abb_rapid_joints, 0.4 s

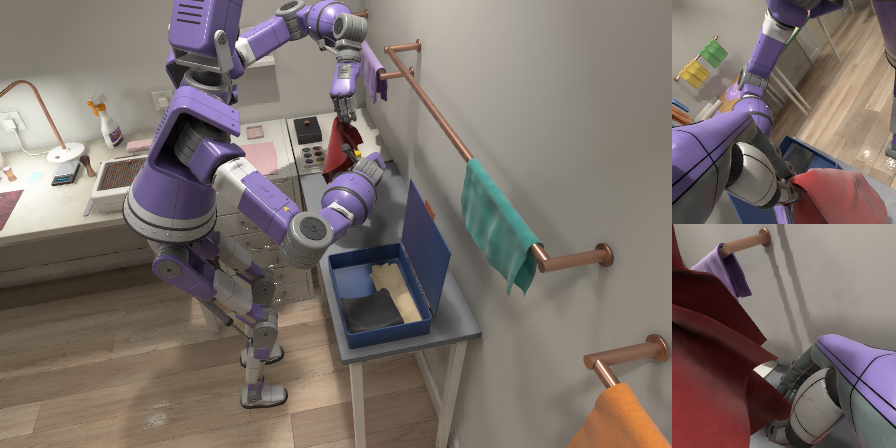R joints 74 47 -71 109 92 -32 31, 430 23 959, -39 69 -61, 87 49 0, 25, tips 15 25 124, 21 65 126, 4 65 126, -12 65 122. L joints 125 37 -87 105 127 -69 -49, 398 3 1137, 8 -3 -100, 41 91 0, 0, tips 15 -37 126, 22 -50 126, 4 -49 126, -12 -47 122. Torso joints 460. Base. Camera 232 -1134 1757, 8 75 -65, 99 -16 -6
T_ROB_R: MoveAbsJ [74.0,46.7,-71.0,108.7,92.0,-32.4,30.6], vmax, fine, tool0;
T_ROB_R: g_MoveTo 24.8;
T_ROB_R: Set_thumb [15.3,25.2,124.1];
T_ROB_R: Set_index [21.3,65.0,125.5];
T_ROB_R: Set_middle [4.1,65.0,125.5];
T_ROB_R: Set_ring [-12.2,65.0,121.6];
T_ROB_L: MoveAbsJ [125.3,36.7,-86.6,105.5,126.5,-68.7,-49.0], vmax, fine, tool0;
T_ROB_L: g_MoveTo 0.0;
T_ROB_L: Set_thumb [15.1,-36.8,125.6];
T_ROB_L: Set_index [22.2,-49.9,125.6];
T_ROB_L: Set_middle [3.5,-48.8,126.2];
T_ROB_L: Set_ring [-12.5,-47.3,121.8];
Set_torso [459.9];
Set_base [0.0,0.0,0.0];

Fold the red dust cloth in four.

T_ROB_R: g_MoveTo 9.8;
T_ROB_R: Set_thumb [15.3,31.7,124.2];
T_ROB_R: Set_index [21.3,55.5,125.6];
T_ROB_R: Set_middle [4.1,55.5,125.6];
T_ROB_R: Set_ring [-12.2,56.7,121.7];
T_ROB_L: Set_thumb [15.9,-49.7,121.7];
T_ROB_L: Set_index [20.6,-41.4,122.7];
T_ROB_L: Set_middle [4.2,-44.1,123.7];
Set_base [0.0,-0.2,0.0];
